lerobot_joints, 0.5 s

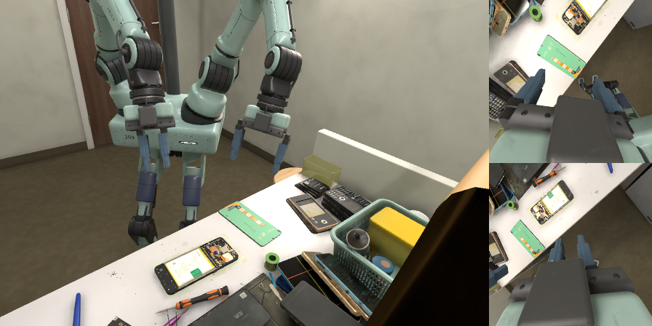R joints -50 37 -17 96 -27 30 39, 420 111 164, 39 20 -90, 25 -96 -10, 28. L joints 16 6 -4 110 0 39 -43, 355 321 155, 26 -17 -95, -32 -94 9, 94. Torso joints 292. Camera 938 299 477, -87 0 -49, -5 100 8
{"right_j1.pos": -49.8, "right_j2.pos": 36.7, "right_j3.pos": -17.0, "right_j4.pos": 95.6, "right_j5.pos": -26.9, "right_j6.pos": 30.4, "right_j7.pos": 39.4, "right_grip.pos": 30, "left_j1.pos": 16.0, "left_j2.pos": 6.4, "left_j3.pos": -4.0, "left_j4.pos": 109.9, "left_j5.pos": 0.1, "left_j6.pos": 39.3, "left_j7.pos": -42.6, "left_grip.pos": 100, "t1.pos": 292.5}

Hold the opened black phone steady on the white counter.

{"right_j1.pos": -57.5, "right_j2.pos": 52.2, "right_j3.pos": -34.7, "right_j4.pos": 97.2, "right_j5.pos": -33.7, "right_j6.pos": -8.3, "right_j7.pos": 44.4, "right_grip.pos": 30, "left_j1.pos": 26.3, "left_j2.pos": 23.3, "left_j3.pos": 7.7, "left_j4.pos": 98.1, "left_j5.pos": 21.6, "left_j6.pos": 32.3, "left_j7.pos": -75.7, "left_grip.pos": 100, "t1.pos": 292.5}
